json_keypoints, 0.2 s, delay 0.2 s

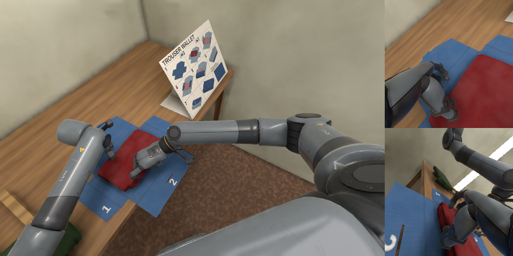R 434 57 42, 7 42 -91, -20 90 40, 29, tips 17 15 108, 27 78 109, 6 44 75, -13 40 66. L 560 157 39, -28 -28 -92, -88 -31 36, 29, tips 17 -15 108, 27 -77 109, 6 -43 75, -13 -41 67. Base. Camera 119 -24 689, 55 -20 -81, -34 -94 0
{"right": {"points": [426.2, 6.8, 150.4, 439.4, 34.8, 31.9, 429.5, 78.7, 51.3], "thumb": [16.7, 15.3, 108.0], "index": [26.8, 77.5, 108.6], "middle": [5.6, 44.0, 75.0], "ring": [-13.1, 40.3, 66.4]}, "left": {"points": [593.0, 190.5, 149.4, 538.3, 149.3, 47.9, 580.9, 164.3, 30.4], "thumb": [17.4, -15.3, 107.8], "index": [26.8, -77.1, 108.8], "middle": [5.6, -43.5, 75.1], "ring": [-13.1, -40.7, 66.6]}, "base": [0.0, 0.0, 0.000]}

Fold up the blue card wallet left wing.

{"right": {"points": [453.6, 41.5, 158.6, 461.3, 60.2, 37.8, 460.9, 106.2, 54.8], "thumb": [16.6, 15.3, 107.7], "index": [26.8, 77.6, 108.6], "middle": [5.6, 44.3, 74.7], "ring": [-13.1, 40.2, 65.9]}, "left": {"points": [625.9, 222.1, 155.0, 574.7, 185.9, 49.8, 617.7, 202.5, 34.4], "thumb": [17.3, -14.8, 107.6], "index": [27.1, -76.6, 108.9], "middle": [5.6, -43.5, 74.8], "ring": [-13.1, -40.7, 66.7]}}
